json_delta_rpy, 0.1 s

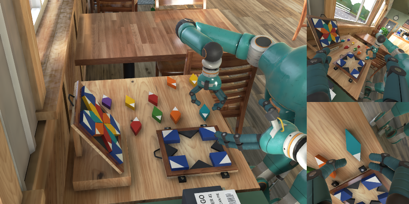R 364 -157 51, 0 0 -100, -73 68 0, 48, tips 0 -34 131, 12 31 131, -12 31 130. L 490 251 298, 20 -96 -21, -90 -26 35, 126, tips 0 75 145, 12 -74 147, -12 -74 147. Base. Camera 925 829 801, -27 -79 -55, -95 32 1

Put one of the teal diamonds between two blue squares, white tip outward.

{"right": {"position": {"x": -2.2, "y": -5.8, "z": -2.1}, "rotation": {"roll": 0.0, "pitch": 0.2, "yaw": -0.7}, "thumb": {"thumb_x": 0.0, "thumb_y": 2.6, "thumb_z": -2.4}, "index": {"index_x": 0.0, "index_y": 1.4, "index_z": -0.1}, "middle": {"middle_x": 0.0, "middle_y": 0.5, "middle_z": -1.0}}}
